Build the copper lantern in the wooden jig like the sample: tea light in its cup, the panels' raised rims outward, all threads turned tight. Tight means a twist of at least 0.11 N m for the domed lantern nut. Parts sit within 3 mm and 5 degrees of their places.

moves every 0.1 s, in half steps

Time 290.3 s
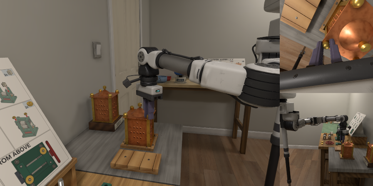C513 R503565418500600500449500586016e564521352

hold
R500500500500530500500e500496500
R500500500500558500500
R500500500500574500500
R500500500500570500500e500498500
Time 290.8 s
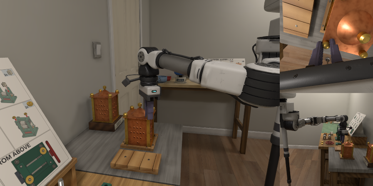C513 R503565418501600500479500598018e564521352

R500500500500546500500
hold
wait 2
R500500500500500500517
hold
hold
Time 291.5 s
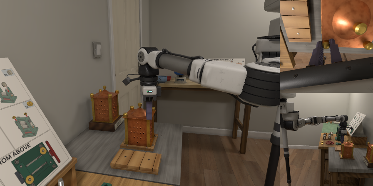C513 R503565418501600500499500600017e564520351

hold
hold
hold
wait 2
R500480498497496506510
R503462490495490513500
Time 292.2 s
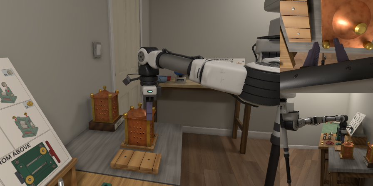C513 R503564418499600499498501600034e564519351

R514452466492486521500
R530456442491482527500
R540456423491480531500e591474444
R545456417491478533500e604484443
R547456413492476535500e613494448
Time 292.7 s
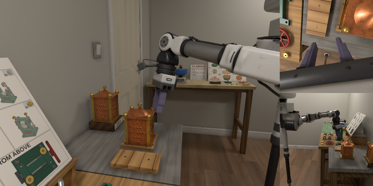C513 R509554405479597492484505599044e582514340

R547456414494478535500e618502455
R544460421495480533500e615504466
R539464429495482529500
R530472446496486523500
R520480462498490516500
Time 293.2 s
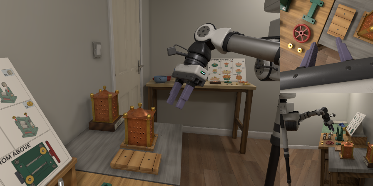C513 R521542384453586480464502593044e609516332

R510490479499496510500
hold
R500500500500500500500
hold
R500500500
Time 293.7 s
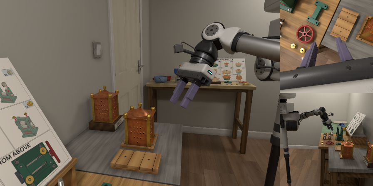C513 R522541382450584479462500593044e613517332

hold
hold
hold
hold
hold
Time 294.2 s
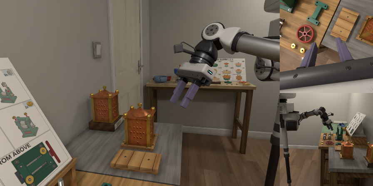C513 R522541381450584479462500593044e613517332

hold
hold
hold
hold
hold
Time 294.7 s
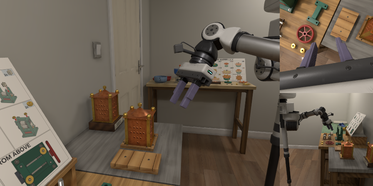C513 R522541381450584479462500593044e613517332

done
